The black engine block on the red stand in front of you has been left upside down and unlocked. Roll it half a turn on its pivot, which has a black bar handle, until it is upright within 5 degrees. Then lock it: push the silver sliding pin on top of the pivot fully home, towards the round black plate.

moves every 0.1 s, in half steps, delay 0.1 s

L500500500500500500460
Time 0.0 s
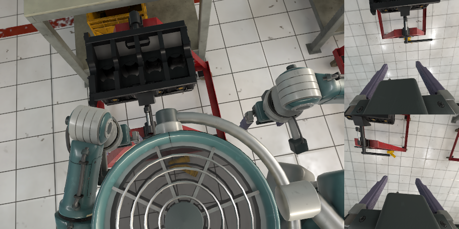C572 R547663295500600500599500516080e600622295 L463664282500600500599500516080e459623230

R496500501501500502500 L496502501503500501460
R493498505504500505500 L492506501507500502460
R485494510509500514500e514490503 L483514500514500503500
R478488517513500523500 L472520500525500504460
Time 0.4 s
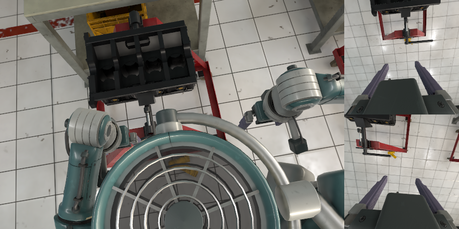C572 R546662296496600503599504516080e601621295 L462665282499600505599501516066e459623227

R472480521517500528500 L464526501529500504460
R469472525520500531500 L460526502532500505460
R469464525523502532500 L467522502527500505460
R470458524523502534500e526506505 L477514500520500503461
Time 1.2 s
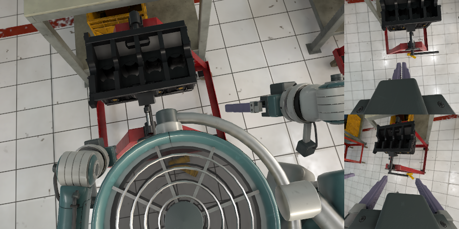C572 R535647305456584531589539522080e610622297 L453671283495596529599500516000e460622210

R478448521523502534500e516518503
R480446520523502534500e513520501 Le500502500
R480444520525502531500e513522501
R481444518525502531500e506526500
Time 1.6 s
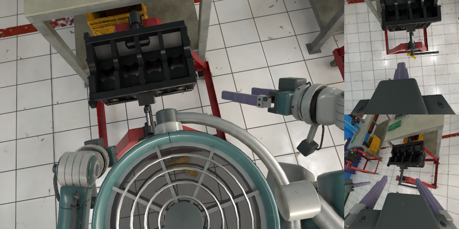C572 R530637310439565544579554529080e613626298 L453671283495596529599500516000e459622210

R483442517525502531500e506526500
R484440514523500534500e506536498
R489442515525500533500e505538496
R490440512525502533500
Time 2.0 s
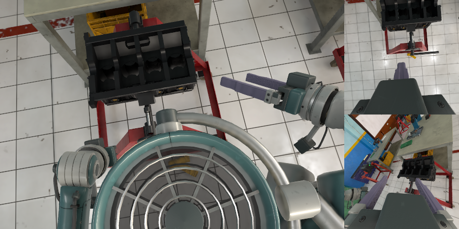C572 R527625313427542553566565539080e613632297 L453671283495596529599500516000e460622210

R492440512525502533500
R495440508523502534500
R501444504523502532500
R504450500521500528500
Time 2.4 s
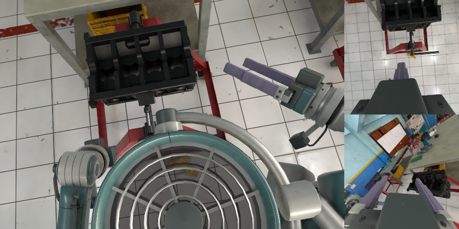C572 R526613314421516559551571549080e615637296 L453671283495596529599500516000e460622210

R506460498517500523500
R506474498513500517500
R506486498
R502494499503500503500
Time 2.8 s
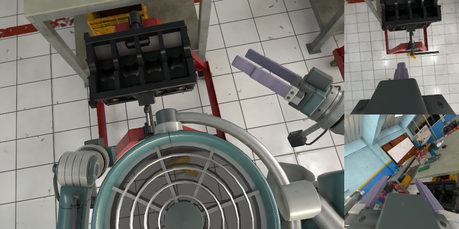C572 R528607314420501560542572556080e616640296 L453671283495596529599500516000e460622210

hold
hold
hold
R500502500
R500506500e501504502 L500506500e500508500
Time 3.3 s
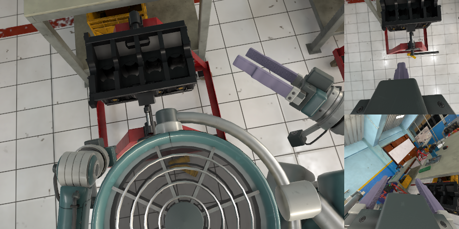C572 R528607314420500560542571556080e616640296 L453671283495596529599500516000e460622210

R500514500e501512502 L500514500e500518500
R500524500e500524500 L499526498e500528500
R502534499e500534500 L500534500e500534500
R500544500e500544500 L500544500e500542500
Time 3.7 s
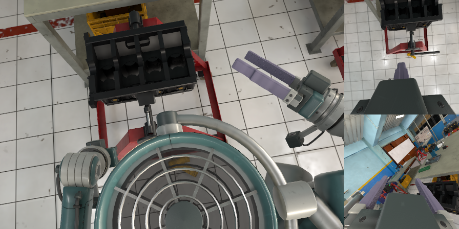C572 R528611314420500560542571556080e616645296 L453676283495596529599500516000e460627210

R500554500e500552500 L502552499e500550500
R500558500e501558497 L500558500e500552500
R500558500e501556497 L500558500e500550500
R500552500e502550499 L500552500e500548500
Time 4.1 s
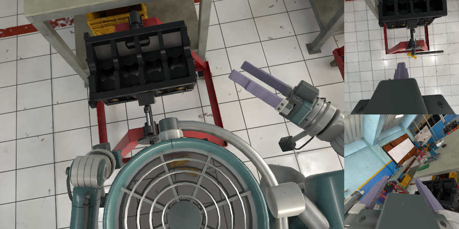C572 R528623314420500560542571556080e617656295 L453687283495596529599500516000e460636210

R500546500e500546500 L500546500e500546500
R500544500e500546500 L500546500e500546500
R500546500e500546500 L500546500e500546500
R499544498e498544501 L500544500e500546500
